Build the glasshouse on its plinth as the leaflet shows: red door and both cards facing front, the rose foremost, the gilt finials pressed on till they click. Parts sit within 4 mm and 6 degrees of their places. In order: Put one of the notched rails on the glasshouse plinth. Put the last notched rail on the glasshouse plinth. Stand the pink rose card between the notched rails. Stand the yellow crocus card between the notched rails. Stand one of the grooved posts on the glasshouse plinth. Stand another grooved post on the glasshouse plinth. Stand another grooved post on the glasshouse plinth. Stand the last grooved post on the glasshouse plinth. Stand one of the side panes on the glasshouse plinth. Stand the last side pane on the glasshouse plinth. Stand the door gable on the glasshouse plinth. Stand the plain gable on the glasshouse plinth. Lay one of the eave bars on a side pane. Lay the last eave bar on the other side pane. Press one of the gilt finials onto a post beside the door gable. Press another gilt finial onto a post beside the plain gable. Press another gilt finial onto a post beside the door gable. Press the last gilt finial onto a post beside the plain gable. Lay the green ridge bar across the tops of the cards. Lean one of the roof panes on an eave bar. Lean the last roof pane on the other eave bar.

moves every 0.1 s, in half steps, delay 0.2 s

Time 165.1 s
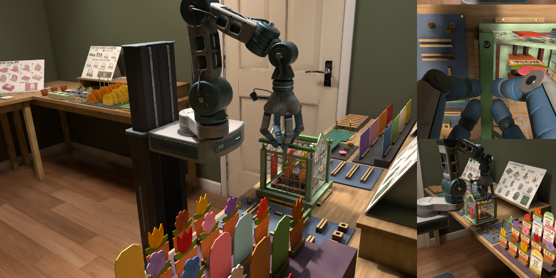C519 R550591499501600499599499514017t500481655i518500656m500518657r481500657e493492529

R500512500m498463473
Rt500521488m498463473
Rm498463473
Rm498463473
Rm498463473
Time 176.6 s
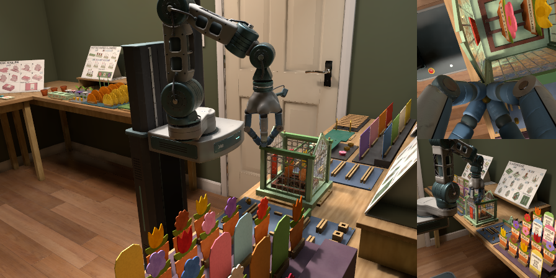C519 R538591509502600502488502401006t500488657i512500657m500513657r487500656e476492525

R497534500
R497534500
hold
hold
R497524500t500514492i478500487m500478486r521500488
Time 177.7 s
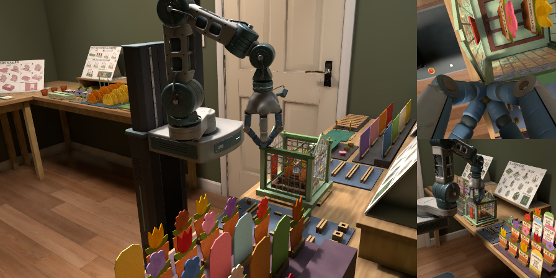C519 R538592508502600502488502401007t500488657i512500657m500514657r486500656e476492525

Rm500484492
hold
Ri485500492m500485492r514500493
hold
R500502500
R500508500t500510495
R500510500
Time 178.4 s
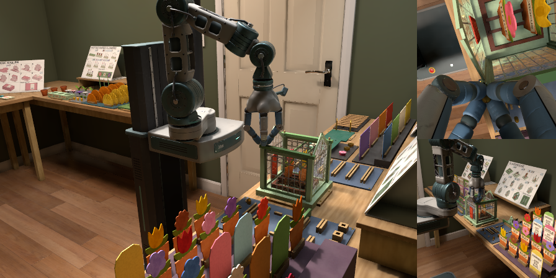C519 R538590508502600502488502401007t500488657i512500657m500514657r486500657e475492525

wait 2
Rt500507496i489500494m500488494r511500494
Rt500502499i496500498m500496498r504500498
Rt500499500i501500500m500501500r499500500
Rt500497500i503500500m500503500r497500500
Rt500495500i505500500m500505500r495500500
Rt500492500i508500500m500507500r492500500
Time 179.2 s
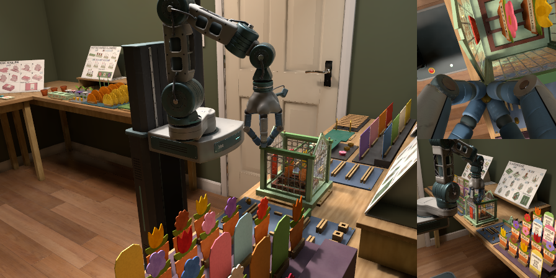C519 R538592508502600502488502401010t500486657i514500657m500515658r485500657e476492525

Rt500494500i506500500m500505500r495500500
hold
hold
hold
R500482500r500500501
R497462500
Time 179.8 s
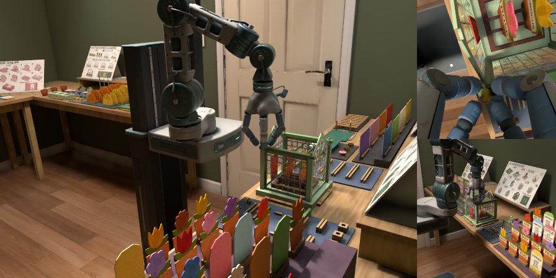C519 R538592508502600502488502401024t500478657i521500657m500522657r478500657e476492525

R485446496500498500500
R471446488500494500500
R451484472499490502500
R437528457499486502500
R441556442499484502500
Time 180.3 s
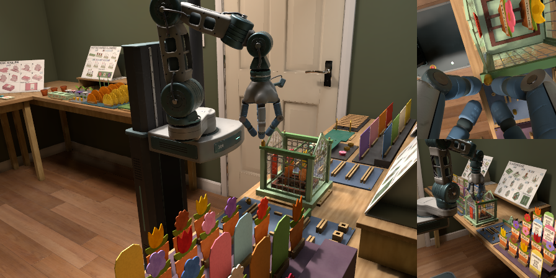C519 R535582507502600502490502401024t500478657i522500657m500522657r478500658e469492527

R454562432499484502500
R469562423499484502500
R478560417497484500500
R480560414497484500500
R483560414497484500500e542518439
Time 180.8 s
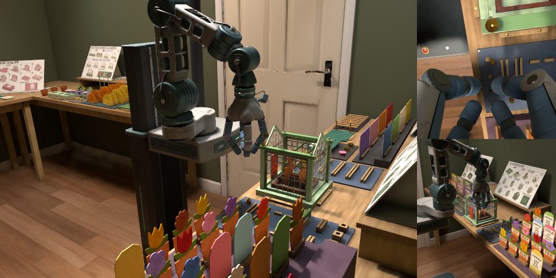C519 R522594492501600502504502400024t500478657i522500657m500522657r478500658e470492526

R486560413497484500500
R483562417497486500500
R487564425497488500500
R492564438497490500500
R496554462497492500500
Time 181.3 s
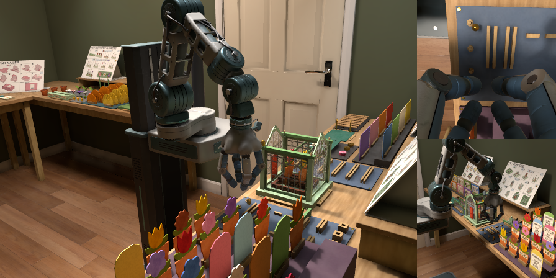C519 R516610470500600501518501402024t500478657i522500657m500522657r478500658e482497510

R501542486
R504524498
hold
hold
hold
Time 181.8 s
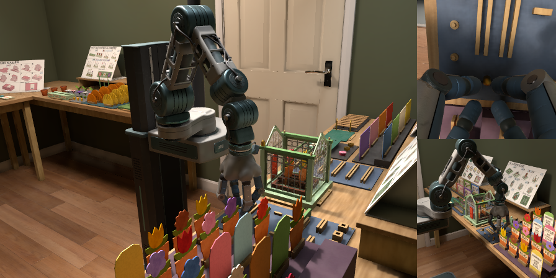C519 R515623462500600501523501403024t500478657i522500657m500522657r478500658e488503499

hold
R500512500498500499500
R499526502
R499536502
R500538500
R500534500
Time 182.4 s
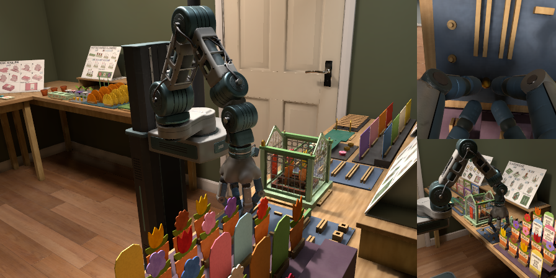C519 R515625462500600500523500403024t500478657i522500657m500522657r478500658e489504498

R500524500
R500512500
hold
hold
hold
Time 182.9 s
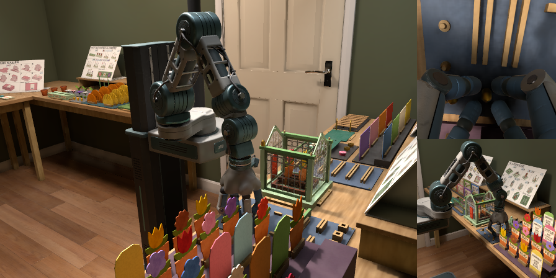C519 R515632462500600500523500403024t500478657i522500657m500522657r478500658e492507494

Rt500504501i495500500m500495500r506500500
hold
Rt500505500i495500500m500495500r506500500
Rt500506500i495500500m500495500r506500500
Rt500506500i495500500m500495500r506500500
Rt500505500i495500500m500495500r506500500
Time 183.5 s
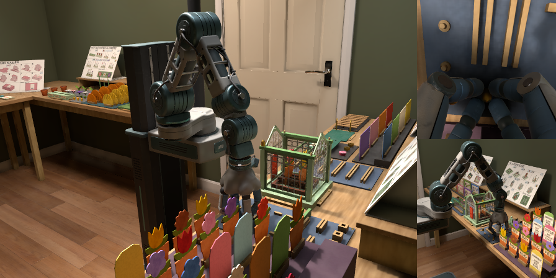C519 R515632462500600500523500403015t500483658i517500657m500517658r484500658e492507494

Rt500502499i497500499m500497499r504500498
Rt500505497i492500496m500492496r509500495
Rt500508495i487500493m500487493r513500492
Rt500509495i486500492m500487492r514500492
hold
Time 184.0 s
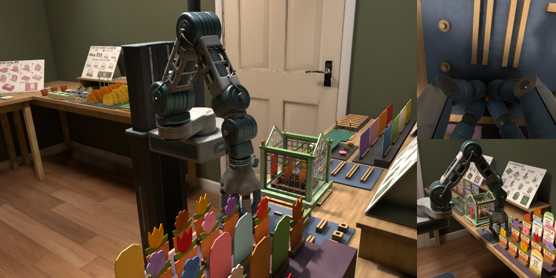C519 R515632462500600500523500403009t500487658i514500658m500514658r487500658e492507494

Rt500507496
Ri488500493
hold
hold
R508484503
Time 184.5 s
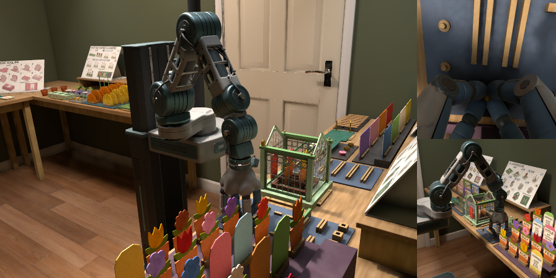C519 R515632462500600500523500403008t500487657i514500657m500514657r487500658e492507494

R521464509500498500500
R544444519500496500500
R564434529500494500500
R577428534502492501500
R580426537502492501500
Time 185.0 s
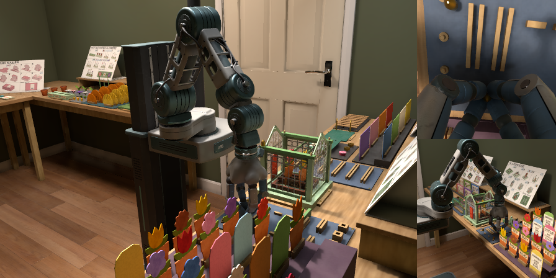C519 R521624464500600499525499403008t500487657i514500657m500514657r487500658e492504499

R583426536500492500500
R583426536500492500500e511488531
R580426537502492501500
R580426537502492501500
R583428536500492500500
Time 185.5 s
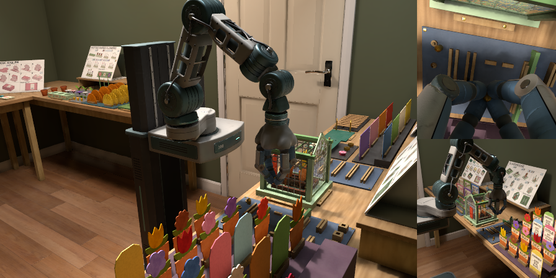C519 R542605474500600499532499405008t500487657i514500657m500514657r487500658e495498509

R585430537500492500500
R583434536503492500500
R577448534502494501500
R551488522500496500500
R524522511
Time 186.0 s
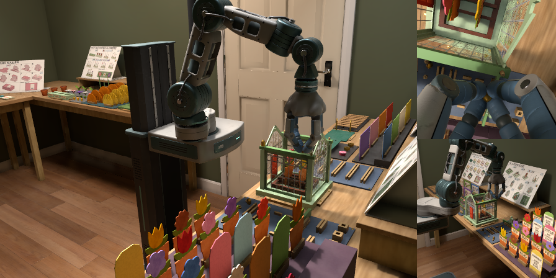C519 R564586483500600500538500408008t500487657i514500657m500514657r487500658e502496513

R504524501
hold
R498502499
hold
hold
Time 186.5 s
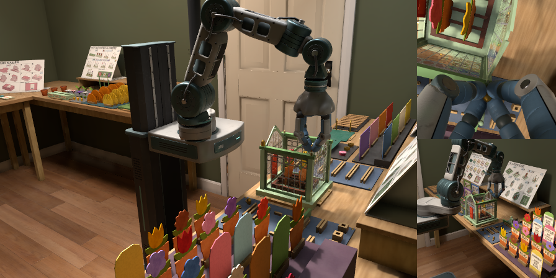C519 R569588485500600500539500408008t500487657i514500657m500514657r487500658e508497513

R499502502
hold
R500504500
R500504500
R500506500
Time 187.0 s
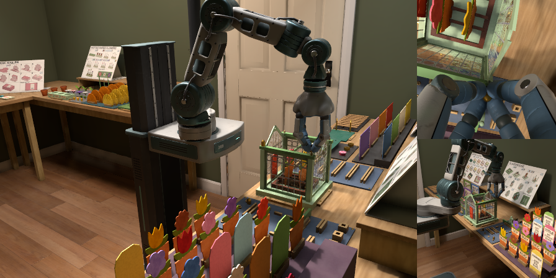C519 R568589485500600500539500408008t500487657i514500657m500514657r487500658e507497513

R500508500
R500510500
R500510500i487501493m501488494
hold
hold
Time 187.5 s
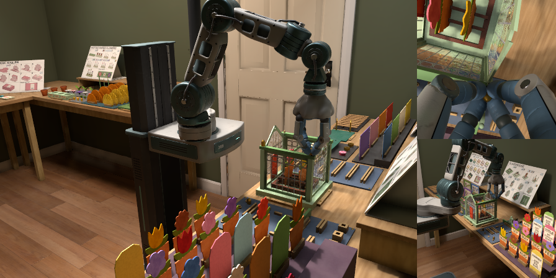C519 R569591485500600500539500408008t500487657i514500657m500514657r487500658e508498513

R500504500t500509496i484501491m501485492r516501490
R500506500t500514492i476501485m501477486r524501484
R500510500t500515491i474501483m501475484r526501482
R500516500t500515491m501475484
R499522502m501475484
R499526502m501475484
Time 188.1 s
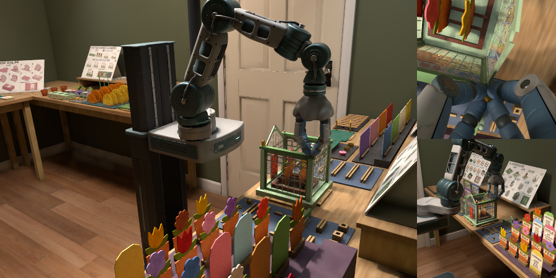C519 R569591485500600500539499408006t500488656i514500657m500513657r488500657e508498513

R497530500t500516491i475500484r525500484
R498534499
R497534500
hold
hold
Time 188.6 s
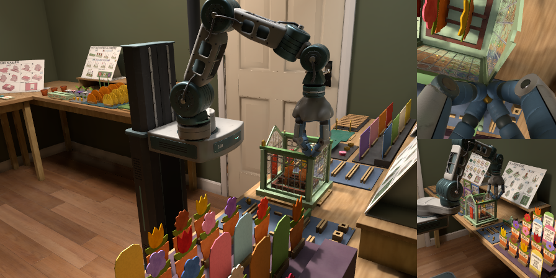C519 R569592485501600499539498408006t500488656i514500657m500513656r488500656e509498513

hold
R500524500t500513493i478500487m500478487r522500487
R500514500t500512494i480500489m500480489r520500489
R500506500t500511495i481500490m500481490r518500490
R497500500t500508496i485500492m500485492r515500492
R497496500i485500492m500485492
R500492500r515500492
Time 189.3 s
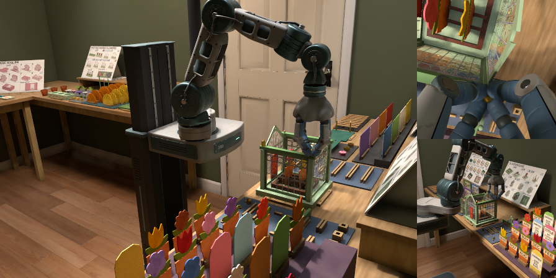C519 R569592485500600500539499408007t500488656i514500657m500514657r488500657e509498513

R500492500
hold
hold
hold
R500504500
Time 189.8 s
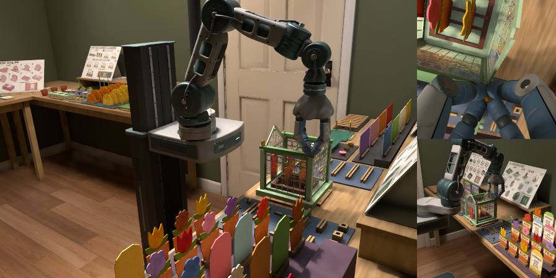C519 R569591485500600500539500408007t500488656i514500657m500514657r488500657e508497513

R500508500
R498508499
hold
hold
hold
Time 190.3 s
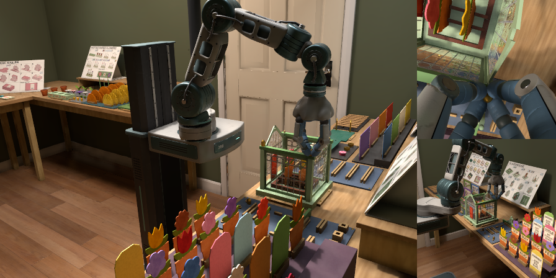C519 R568592485500600500539500408007t500488656i514500657m500514657r488500657e508498513

Rt500507497i489500494m500489494r511500494
Rt500502499i496500498m500496498r504500498
R502502501t500499500i501500500m500501500r499500500
Rt500497500i503500500m500503500r497500500
Rt500495500i505500500m500505500r495500500
Rt500493500i506500500m500507500r492500500
Ri504500500m500504500
Rt500496501r496500500
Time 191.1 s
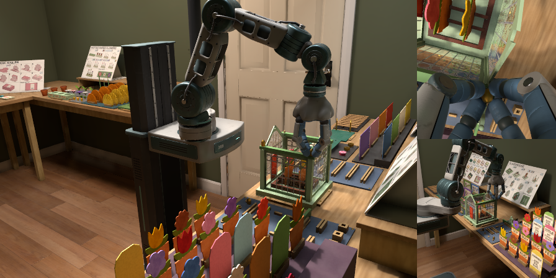C519 R569592485500600500539500408016t500483657i518500657m500518657r484500657e509498513

hold
hold
hold
R500482500
R498460499
R490434497
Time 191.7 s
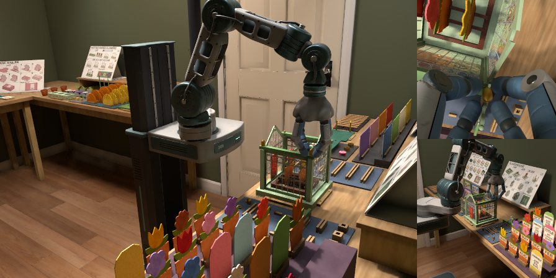C519 R569592485500600500539500408023t500479657i521500657m500521657r479500657e509498513

R478426493
R448458483499498502500
R418504472499496502500
R405538470499496502500
R406550471499496502500
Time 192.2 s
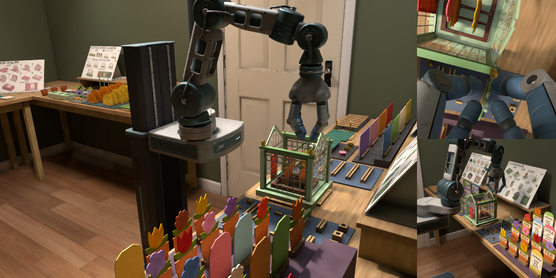C519 R563578483500600499540499408024t500479658i521500657m500521657r479500657e501495515

R410556473499496502500e452502496
R411558472499496502500e456504494
R409558470499496502500
R412558473
R412558473499498502500
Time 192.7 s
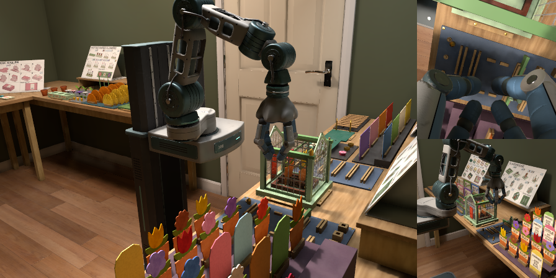C519 R539591476499600498543499410024t500479658i521500657m500521657r479500657e487494516

R411556472499496502500
R415554473
R423550476499498502500
R439538481497498500500
R457526487499498502500
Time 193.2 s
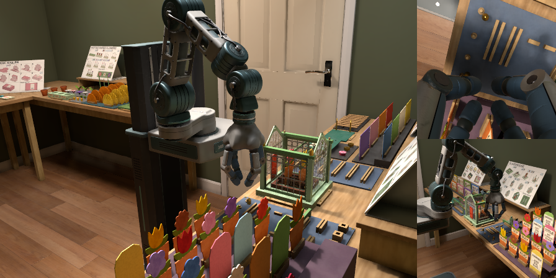C519 R516606469498600498546499411024t500479658i521500657m500521657r479500657e480495513

R479514494
hold
R500500500
R500498500
hold
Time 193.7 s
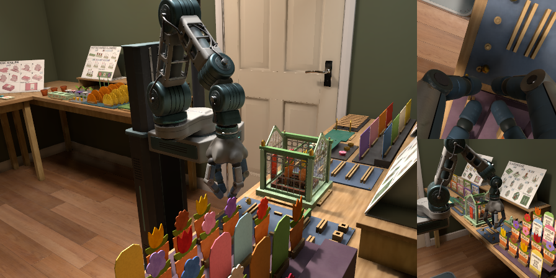C519 R506612466498600497547499412024t500479658i521500657m500521657r479500657e478497510

R502508501496496502500
R500526503491492505500
R502544504490488507500
R502554504490488510500
R502560504492492507500
R500560503
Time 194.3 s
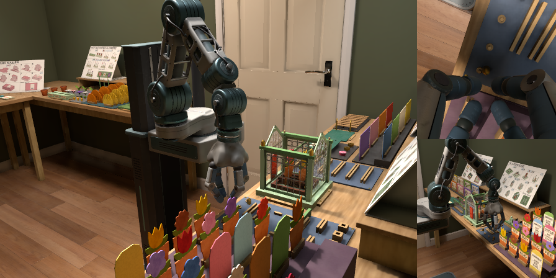C519 R506617466495600492552496414024t500479658i521500657m500521657r479500657e482498509

R499552502e524528473
R498538499
R500522500
R500510500
hold
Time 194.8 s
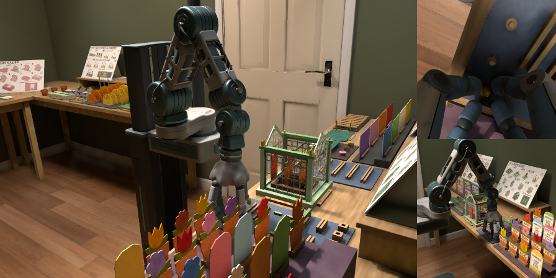C519 R506631467492599489555495416024t500479658i521500657m500521657r479500657e490504502

R499500502
R502500501
Rt500505500i496500500m500496500r505500500
hold
Rt500505500i496500500m500496500
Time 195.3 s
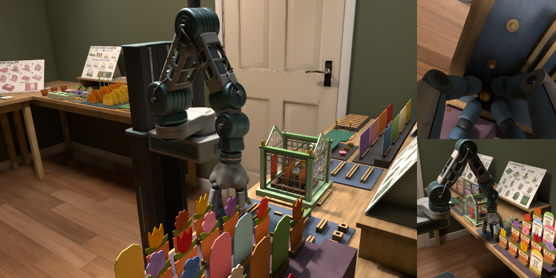C519 R506632467492599489555495416024t500479658i521500657m500521657r479500657e491504501

Rt500505500i495500500m500496500r505500500
Rt500505500m500496500r505500500
Rt500506500i495500500m500496500r505500500
Rt500501500i495500500m500501500r501500500
Rt500503498i496500498m500495498r505500498
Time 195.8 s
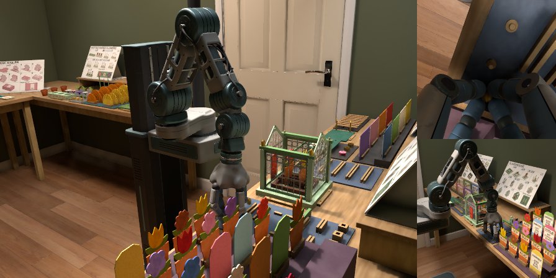C519 R506632467492599489555495416012t500485658i516500657m500516657r484500657e491504501

Rt500506496i491500495m500490495r510500495
Rt500507496r510500494
hold
Rt500506497r509500495
hold
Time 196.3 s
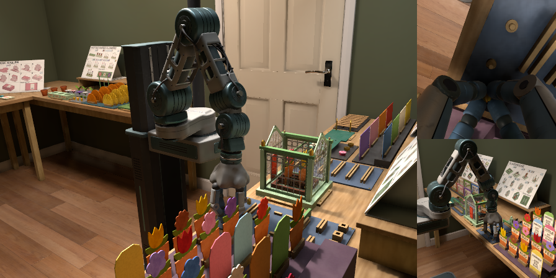C519 R506632467492599489555495416008t500487658i514500657m500515657r486500658e491504501

hold
R498480499
R498456499
R500428500
R502408501
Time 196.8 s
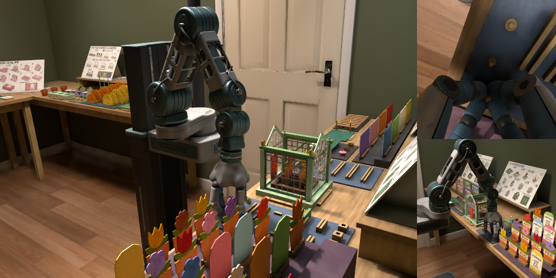C519 R506630467492599489555495416008t500488657i513500657m500515657r486500657e490504502

R504394505t500507496i490500494m500489494r511500494
R507392513499502502500i489500494m500488494r512500494
R516398532499508502500t500508496i488500493m500487493r513500493
R527410554502514501500
R537430574502518501500
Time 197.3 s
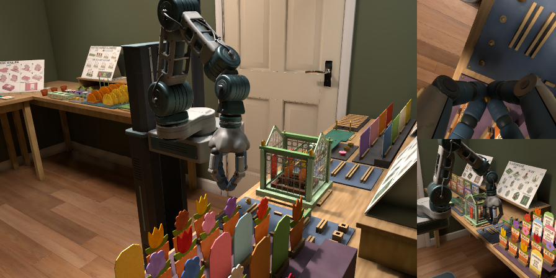C519 R507605469492599488554494416008t500488657i513500657m500515657r486500657e478494516

R544448587502520501500i489500494
R548464595502522501500
R548474598503522500500
R549478601503524500500
R549478601503524500500
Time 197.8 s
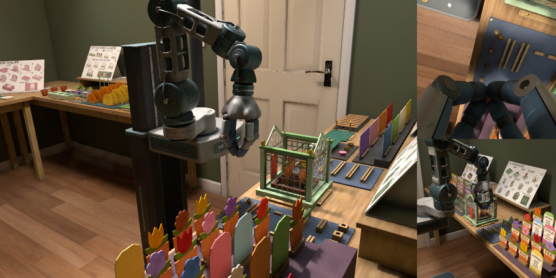C519 R518590489490599489539494408007t500488657i513500657m500515657r486500657e469492527

R549478601503524500500
R552478600503524500500
R554478600502524501500e541494489
R560478596502524501500
R565478593503524500500
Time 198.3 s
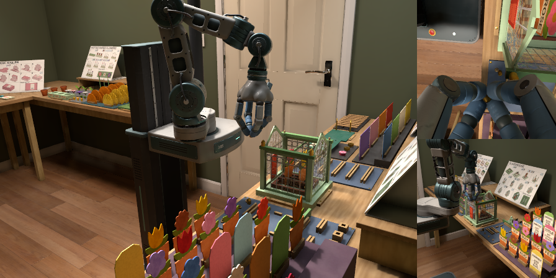C519 R530584515489599492519494402007t500488657i513500657m500515657r487500657e470493525

R578478583503524500500
R589480568503524500500
R593486554500524500500
R584514539500520500500
R566542526501514498500
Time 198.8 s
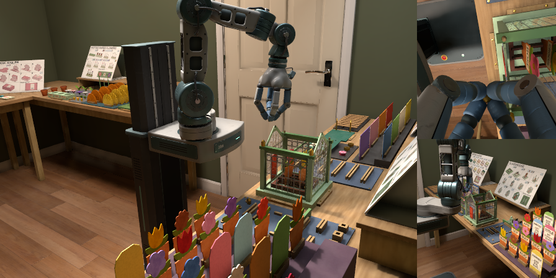C519 R550578535487599496497495400007t500488657i513500657m500515657r487500657e488492525

R536552512501508498500
R512544504
R500528500
Rt500506497i491501495m499489494r511501494
Rt500505498i493501497m499491496r509501496
